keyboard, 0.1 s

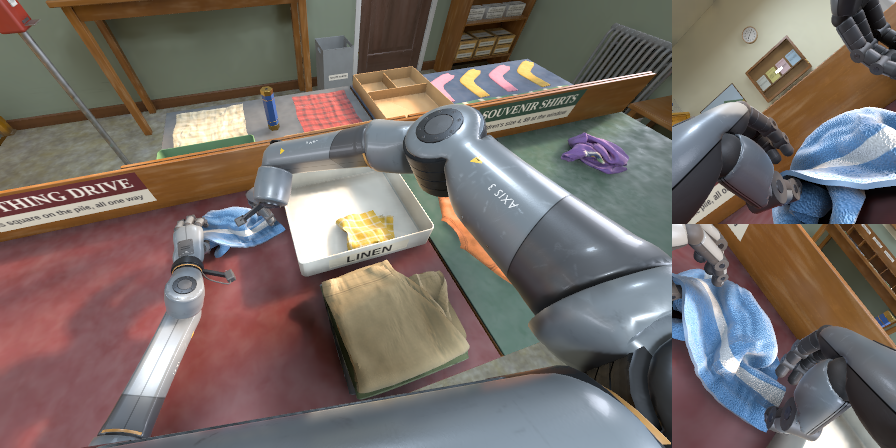R -199 585 470, 5 100 5, -61 -1 79, 37, tips 17 22 123, 26 74 125, 6 76 124, -15 74 121. L -368 603 421, -22 72 66, 21 69 -69, 28, tips 17 -26 123, 26 -69 125, 6 -71 124, -15 -69 121. Base. Head -8 53. Camera 675, 0 80 60, 100 0 0

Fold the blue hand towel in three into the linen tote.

R> d1 f4 s1 q1 x6 thumb 0 1 0 index 0 -2 0 middle 0 -2 0 ring 0 -2 0 L> f1 x6 thumb 0 -1 0 index 0 2 0 middle 0 3 0 ring 0 1 0
